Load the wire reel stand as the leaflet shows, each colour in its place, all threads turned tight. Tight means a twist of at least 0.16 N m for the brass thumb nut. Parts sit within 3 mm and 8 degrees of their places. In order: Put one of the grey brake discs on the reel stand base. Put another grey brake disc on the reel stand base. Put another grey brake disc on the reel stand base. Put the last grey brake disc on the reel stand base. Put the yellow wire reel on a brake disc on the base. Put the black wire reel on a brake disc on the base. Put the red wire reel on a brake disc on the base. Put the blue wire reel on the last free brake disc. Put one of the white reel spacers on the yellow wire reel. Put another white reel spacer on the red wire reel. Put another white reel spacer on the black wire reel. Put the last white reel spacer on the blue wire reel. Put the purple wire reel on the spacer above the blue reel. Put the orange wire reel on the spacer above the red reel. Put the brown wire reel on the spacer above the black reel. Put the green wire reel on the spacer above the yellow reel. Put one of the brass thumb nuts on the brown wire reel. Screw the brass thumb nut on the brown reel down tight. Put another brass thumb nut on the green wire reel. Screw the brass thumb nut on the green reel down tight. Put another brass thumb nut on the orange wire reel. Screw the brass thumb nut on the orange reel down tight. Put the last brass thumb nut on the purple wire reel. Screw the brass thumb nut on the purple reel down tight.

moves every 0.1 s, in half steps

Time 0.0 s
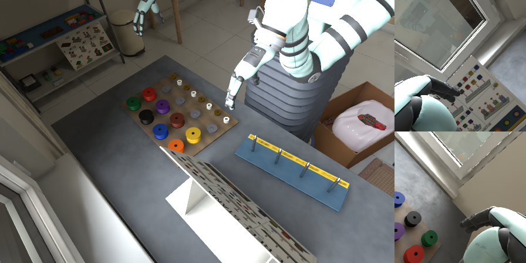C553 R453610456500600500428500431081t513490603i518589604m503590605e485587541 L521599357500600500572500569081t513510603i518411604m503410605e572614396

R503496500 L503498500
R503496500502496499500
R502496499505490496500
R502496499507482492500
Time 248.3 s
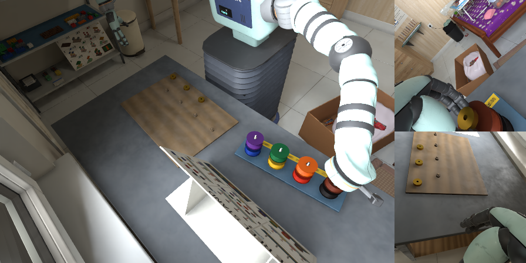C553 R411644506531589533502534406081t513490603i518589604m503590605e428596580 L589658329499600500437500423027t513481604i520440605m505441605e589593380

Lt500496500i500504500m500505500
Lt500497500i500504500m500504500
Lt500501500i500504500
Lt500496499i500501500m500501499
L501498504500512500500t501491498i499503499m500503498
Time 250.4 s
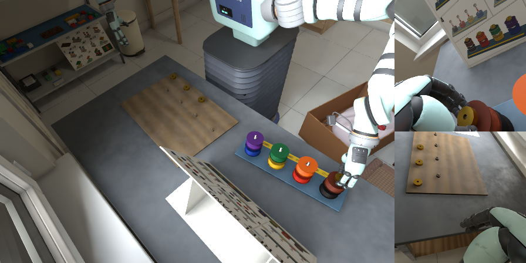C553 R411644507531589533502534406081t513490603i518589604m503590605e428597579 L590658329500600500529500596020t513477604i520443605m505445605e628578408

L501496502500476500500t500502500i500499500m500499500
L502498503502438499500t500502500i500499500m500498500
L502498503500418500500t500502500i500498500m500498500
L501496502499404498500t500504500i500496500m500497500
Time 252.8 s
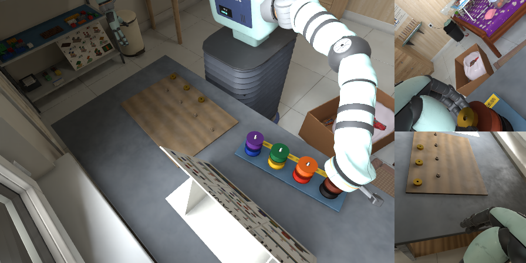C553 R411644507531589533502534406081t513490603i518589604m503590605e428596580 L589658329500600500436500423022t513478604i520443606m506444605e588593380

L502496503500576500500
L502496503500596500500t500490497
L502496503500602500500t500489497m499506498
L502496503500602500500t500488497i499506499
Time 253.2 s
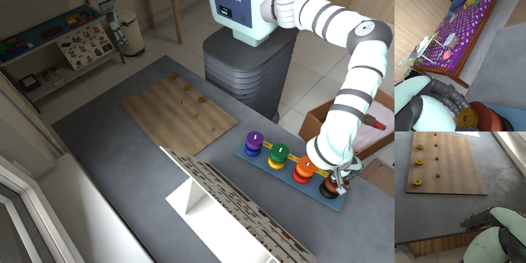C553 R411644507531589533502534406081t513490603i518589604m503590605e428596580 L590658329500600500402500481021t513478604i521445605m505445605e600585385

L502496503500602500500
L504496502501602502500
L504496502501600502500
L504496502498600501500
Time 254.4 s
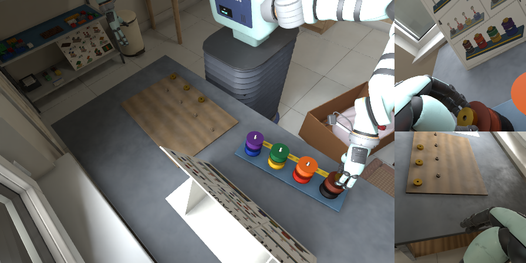C553 R411644507531589533502534406081t513490603i518589604m503590605e428597580 L590658329500600500531500595021t514478604i521444606m505444606e628578407

L504498502501454502500t500501500i500498500
L504498502501426502500t500502500i500498500m500498500
L503496500500412500500t500503500i500498500m500498500
L501496502499402498500t500504500i499495500m500495500
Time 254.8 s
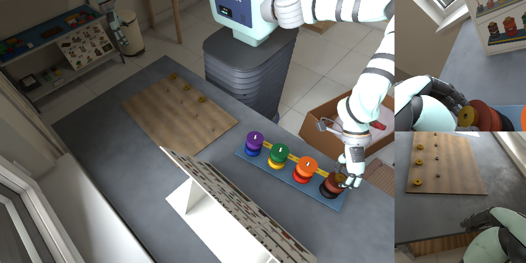C553 R411644507531589533502534406081t513490603i518589604m503590605e428597579 L590658329499600501483499598026t514480604i521441606m505442606e626578405

L500496503499396498500t499504500i499496500
L498498501499396498500
L498498501502396499500
L498498504502398499500m501500499e429518445
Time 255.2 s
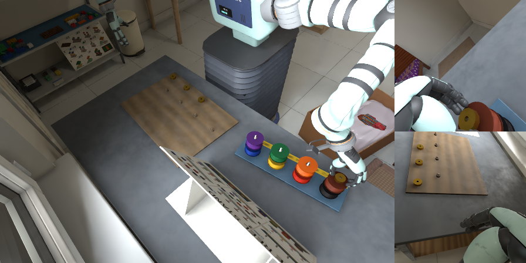C553 R411644507531589533502534406081t513490603i518589604m503590605e428597579 L590658329499600500418499557033t513483604i520437606m505438606e616581394

L498498504502398499500
L498494501502396499500m501500500
L498498504502396499500
L497498502502398499500
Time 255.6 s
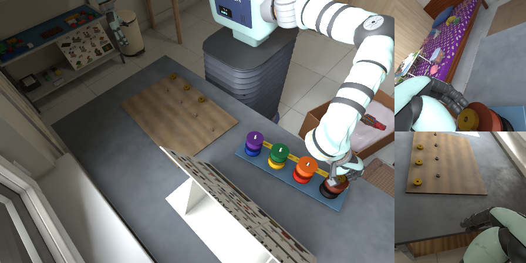C553 R411644507531589533502534406081t513490603i518589604m503590605e428596580 L590658329500600499402499481033t513484604i520437606m506438605e601585385

L497498502502398499500
L498498501500402500500t500499500i500504499m500502500
L498496501500436500500t500495500i500507499m500505500
L500496503500476500500i500506500m500505500
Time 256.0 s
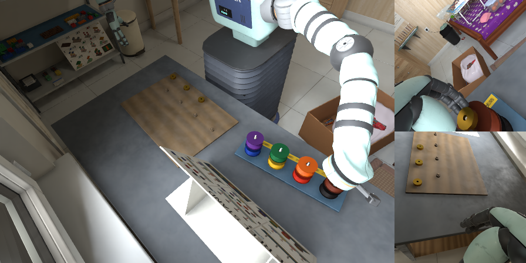C553 R411644506531589533502534406081t513490603i518589604m503590605e428596580 L589658329500600500435500424030t513482604i520441605m506440605e589593380

Lt500496500i500504500m500505500
Lt500496500i500499500m500504500
Lt500499500i500499500
Lt500496499i500503499m500502499
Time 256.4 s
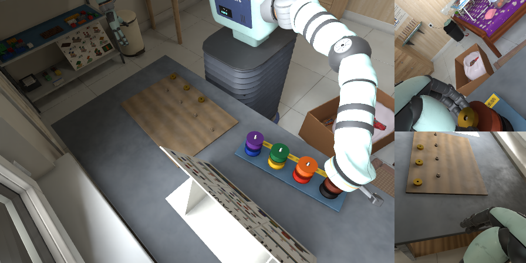C553 R411644507531589533502534406081t513490603i518589604m503590605e428596580 L589658329500600500437500423023t513479605i520442605m506444606e588594380

L501498502500502500500t500494498i499505499m499503498
L502498503500536500500
L502496503500578500500t500494499
L502496503500596500500t500493498i500505499m500503499
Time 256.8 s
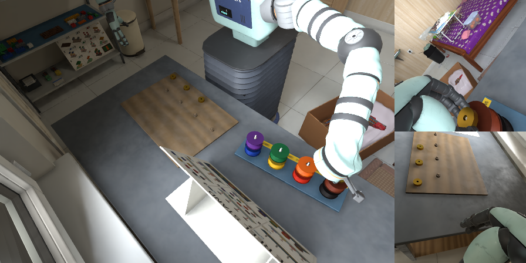C553 R411644507531589533502534406081t513490603i518589604m503590605e428596580 L589658329500600500412500453021t513478604i519444605m505445604e593589382

L502496503500600500500t500491498
L504496502500602500500t500490498i500506499m500504499
L504496502501602502500t500488497
L504496502501600502500
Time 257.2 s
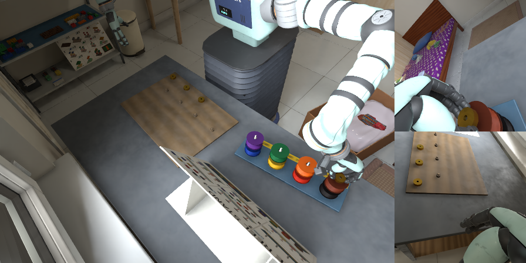C553 R411644507531589533502534406081t513490603i518589604m503590605e428596580 L590658329500600500404500529020t513477604i520444605m505446605e607583389

L504498502498600501500t501487496i499508498m500505498
L504498502498602501500t501487497
L504496499501602502500
L504496499501602502500
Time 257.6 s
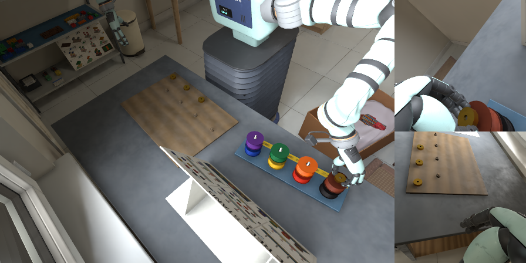C553 R411644507531589533502534406081t513490603i518589604m503590605e428597580 L590658329500600500454500589019t513477604i520444605m505446604e621580399

L503498500501600502500
L503498500501594502500
L504498502500586503500e521502522
L503496500498568501500t501493498i499505499m500503499
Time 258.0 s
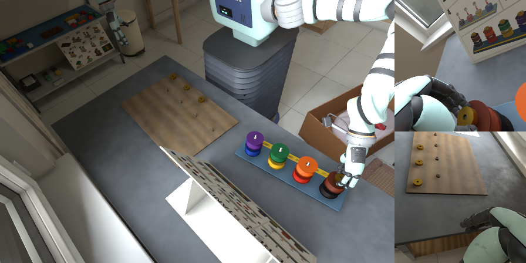C553 R411644506531589533502534406081t513490603i518589604m503590605e428597579 L590658329500600500521499598019t513476604i521444605m505445605e628578407

L504496499498536501500t500499500i500501500m500501500
L503498500501498502500t500501500i500499500m500499500
L502498503501456502500t500501500i500499500
L502498503500426500500t500502500i500498500m500498500
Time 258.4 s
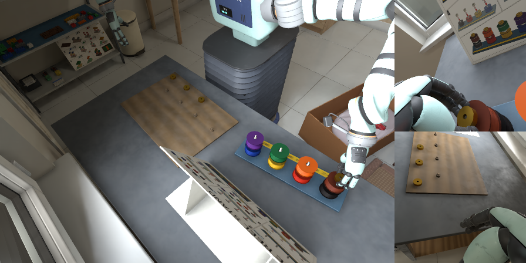C553 R411644507531589533502534406081t513490603i518589604m503590605e428597579 L590658329500600501509499600023t513478604i521442606m505443605e628578407

L501496502499410498500t500503500i500498500m500498500
L500496500499400498500t500505500i500495500m500495500
L500496500497396500500i499496499m500495500
L500496503499396498500i499498499
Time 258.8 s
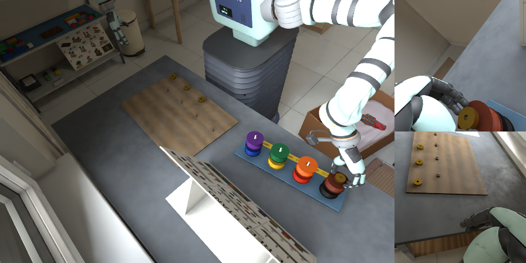C553 R411644507531589533502534406081t513490603i518589604m503590605e428597579 L590658329499600500439500579032t513483604i520437605m505438605e621579400

L500496503502396499500
L498498501502396499500
L498498501499396498500e426522448
L500496503500396497500
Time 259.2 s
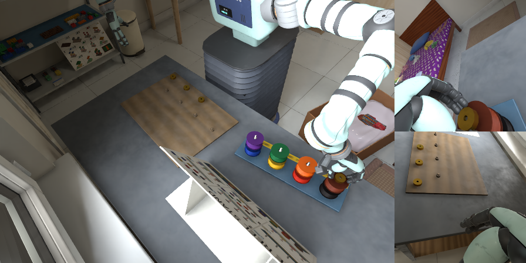C553 R411644507531589533502534406081t513490603i518589604m503590605e428597580 L590658329499600500401499512033t513483604i520437605m505437605e608583389

L498494501500396497500
L497498502500396500500
L497498502500396500500
L498496501502400499500t500498500m501501500
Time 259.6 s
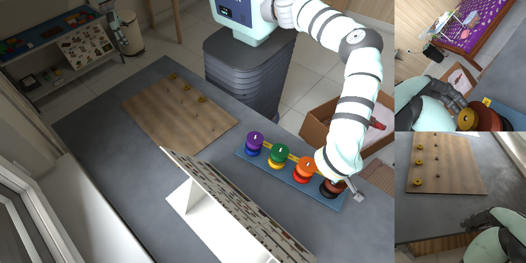C553 R411644507531589533502534406081t513490603i518589604m503590605e428596580 L589658329499600500422500437033t513483604i520437605m505437605e594590382

L498496501500434500500t500495500i500504500m501505500
L498498501499476498500
L502496503t500496500m500505500
L502496503500500500500t500496500i500503500m500505500
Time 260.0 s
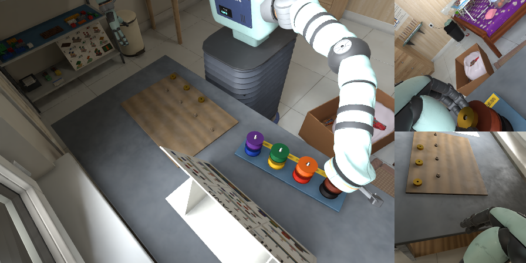C553 R411644507531589533502534406081t513490603i518589604m503590605e428596580 L589658329500600500437500422025t513479604i520441605m506443605e588594380

Lt500501500i500503500
Li500503500m499500500
L501496502500504500500t500497499i500499500m499501499
L502496503500532500500t501487497i500503499m499505498
